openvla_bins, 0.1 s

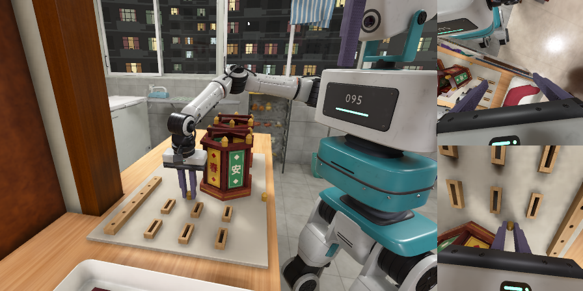R -99 164 749, 2 87 50, -98 -7 17, 20. L 230 -119 300, -1 94 34, 30 33 -90, 128. Base. Camera 442, 1 -94 -34

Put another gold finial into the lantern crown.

128 117 124 128 123 126 0 128 128 128 128 128 128 255 128 128 128
